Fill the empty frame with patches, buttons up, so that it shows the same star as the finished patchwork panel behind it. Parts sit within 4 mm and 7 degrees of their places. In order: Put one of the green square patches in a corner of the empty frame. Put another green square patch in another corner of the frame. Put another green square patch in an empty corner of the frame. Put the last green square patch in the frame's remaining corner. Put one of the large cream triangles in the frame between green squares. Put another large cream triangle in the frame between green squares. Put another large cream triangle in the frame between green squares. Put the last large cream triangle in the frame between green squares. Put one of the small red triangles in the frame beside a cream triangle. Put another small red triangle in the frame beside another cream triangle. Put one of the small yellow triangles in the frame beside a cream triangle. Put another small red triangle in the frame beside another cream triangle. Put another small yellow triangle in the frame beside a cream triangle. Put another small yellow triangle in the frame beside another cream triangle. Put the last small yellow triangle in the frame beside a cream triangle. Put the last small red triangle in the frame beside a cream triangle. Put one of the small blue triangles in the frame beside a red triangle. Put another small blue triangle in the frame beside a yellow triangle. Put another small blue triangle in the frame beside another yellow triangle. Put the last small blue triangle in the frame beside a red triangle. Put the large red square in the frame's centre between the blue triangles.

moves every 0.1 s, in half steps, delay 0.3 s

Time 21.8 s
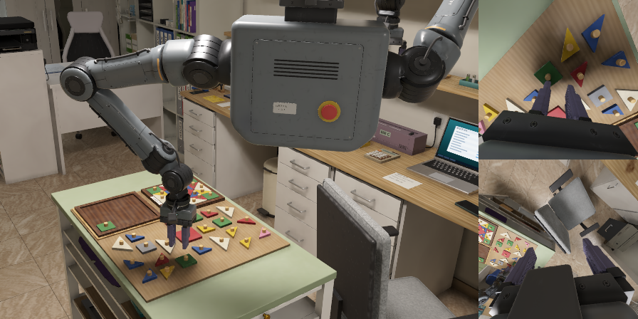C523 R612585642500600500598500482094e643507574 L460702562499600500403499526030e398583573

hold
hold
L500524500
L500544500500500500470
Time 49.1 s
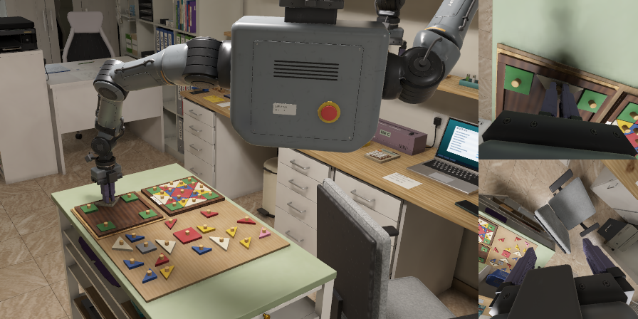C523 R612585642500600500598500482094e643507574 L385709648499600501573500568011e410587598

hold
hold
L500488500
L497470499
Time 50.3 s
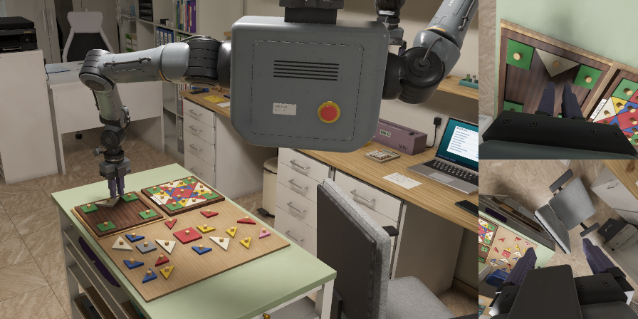C523 R612585642500600500598500482094e643507574 L399701639499600500573501568028e401577587

L592502444
L591500446499498498500
L590500444e502498506
L591500446e507506512
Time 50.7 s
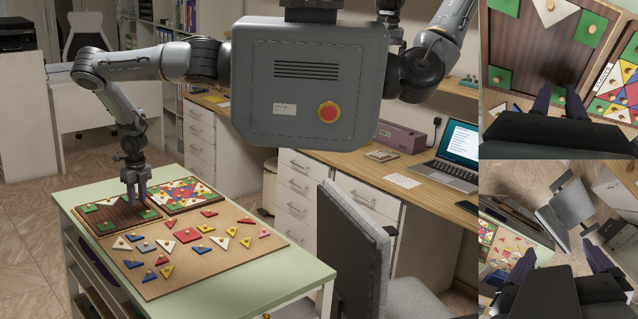C523 R612585642500600500598500482094e643507574 L420701627499600500573501569030e399575582

L591500446e510514515
L592502444
L591502446500498500500
L591502446
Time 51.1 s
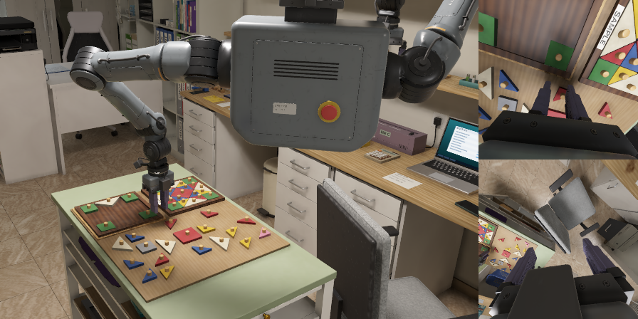C523 R612585642500600500598500482094e643507574 L440701615500600500572500569030e400577584

L590500444
L590500444
L589500447e545542551
L587502448
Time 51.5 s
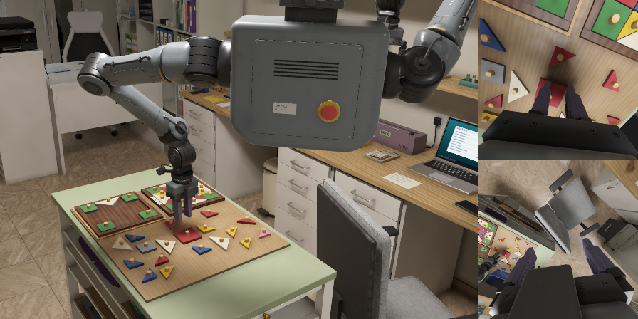C523 R612585642500600500598500482094e643507574 L460701603499600500571500570030e405583591

L577506456
L562514461500498500500
L540516476
L517508489
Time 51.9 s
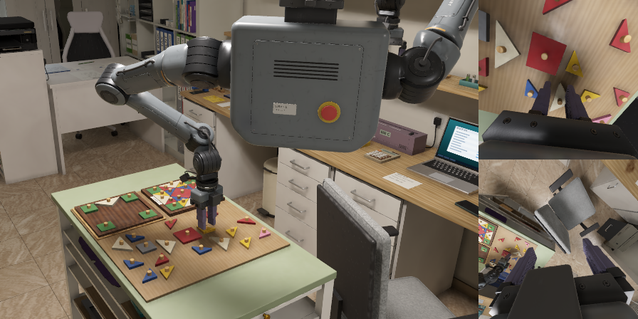C523 R612585642500600500598500482094e643507574 L480701591500600500571500570030e416594601

hold
L498500501
hold
L498514501
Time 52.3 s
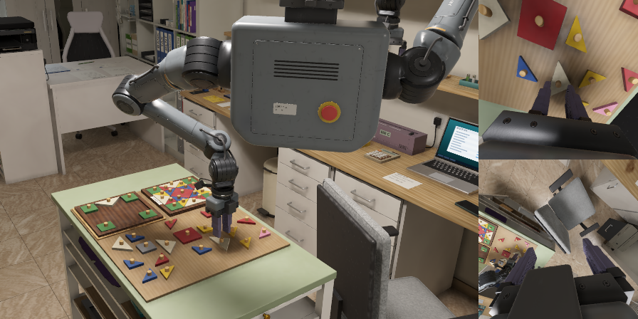C523 R612585642500600500598500482094e643507574 L487703586499600500571500571030e421599604

L498536501
L500540500500500500470
L500522500
hold
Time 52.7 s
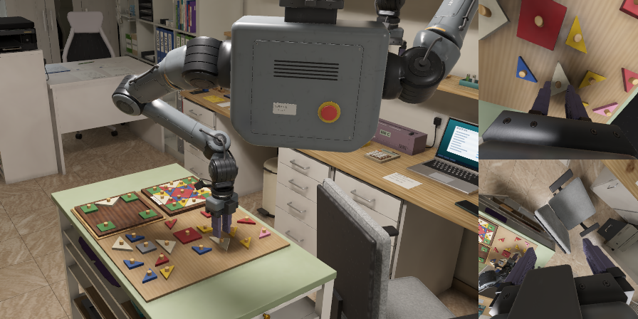C523 R612585642500600500598500482094e643507574 L487706587499600500571500571030e422600603

L500500500
hold
hold
hold
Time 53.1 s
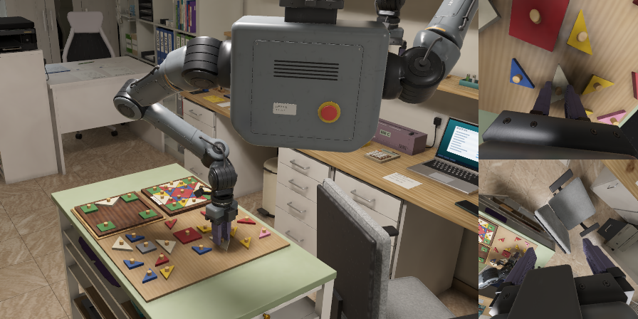C523 R612585642500600500598500482094e643507574 L487710586499600500571500571014e422602603

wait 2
L500480500
L496460501500496500500
L481458507500482500500
L466466513500470500500
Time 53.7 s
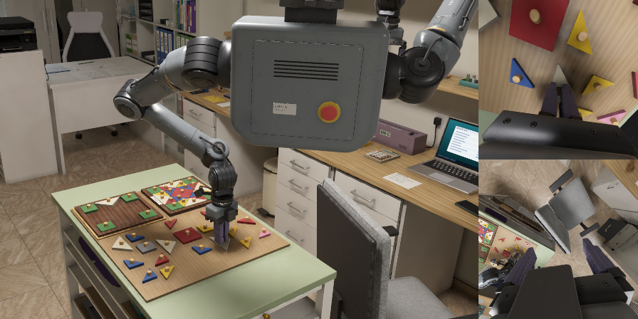C523 R612585642500600500598500482094e643507574 L487710586499600500571500571011e422601603

L451480518500464500500e456458474
L439494521500464500500
L434500523500464500500
L432500524500464500500
